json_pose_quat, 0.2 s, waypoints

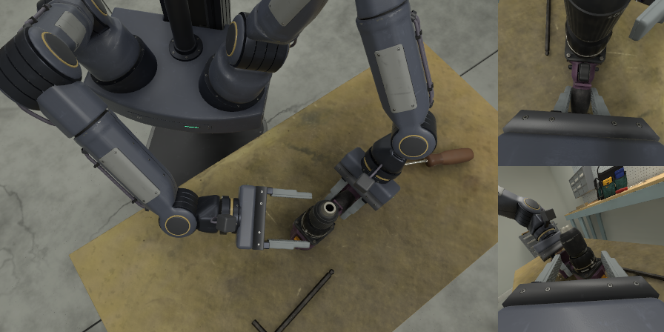R 408 348 129, -14 98 -9, 95 11 -29, 77. L 344 426 54, 36 -31 -88, -64 -76 0, 36. Camera 580 270 787, -37 -5 -93, -18 98 1
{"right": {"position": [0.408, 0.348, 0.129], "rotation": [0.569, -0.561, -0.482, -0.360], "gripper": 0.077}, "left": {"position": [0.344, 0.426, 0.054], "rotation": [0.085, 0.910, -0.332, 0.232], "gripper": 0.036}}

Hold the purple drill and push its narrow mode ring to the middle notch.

{"right": {"position": [0.411, 0.330, 0.131], "rotation": [0.569, -0.563, -0.479, -0.361]}, "left": {"position": [0.346, 0.425, 0.046], "rotation": [0.083, 0.910, -0.335, 0.229], "gripper": 0.000}}
